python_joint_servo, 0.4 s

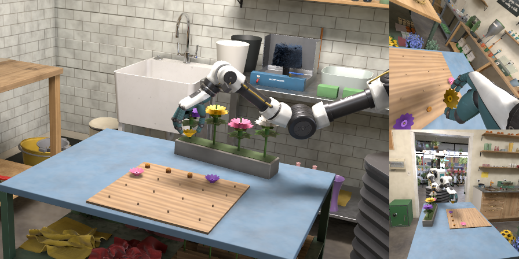R joints 55 23 70 20 -87 -6, 642 -417 1085, 2 -1 -100, 100 -5 2, 47, tips 15 16 124, 24 78 125, 6 78 125, -10 41 59, -21 40 54. Torso joints 391. Base. Camera 1245 1324 1702, -32 -89 -32, -95 32 6
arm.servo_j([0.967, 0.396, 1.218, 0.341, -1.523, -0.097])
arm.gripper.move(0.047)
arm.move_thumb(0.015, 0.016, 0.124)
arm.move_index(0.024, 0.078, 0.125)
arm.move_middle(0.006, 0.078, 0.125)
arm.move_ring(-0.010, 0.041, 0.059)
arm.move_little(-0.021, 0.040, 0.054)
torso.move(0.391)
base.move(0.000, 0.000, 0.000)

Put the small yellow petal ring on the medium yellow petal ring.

arm.servo_j([1.083, 0.608, 1.234, 0.641, -1.716, -0.297])
arm.gripper.move(0.033)
arm.move_thumb(0.015, 0.021, 0.124)
arm.move_index(0.023, 0.074, 0.125)
arm.move_middle(0.006, 0.076, 0.124)
arm.move_ring(-0.010, 0.041, 0.060)
